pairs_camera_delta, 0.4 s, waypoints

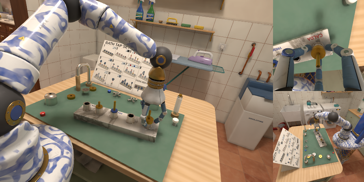R 49 114 610, -13 89 43, 45 44 -78, 46, tips 0 -31 147, 27 14 146, -26 17 147. Base. Camera 440, 13 -89 -44

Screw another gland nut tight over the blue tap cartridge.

position x=+2 y=-17 z=-8 grip=+1 thumb thumb_x=+0 thumb_y=+0 thumb_z=+0 index index_x=+0 index_y=+1 index_z=+0 middle middle_x=-1 middle_y=+0 middle_z=+0
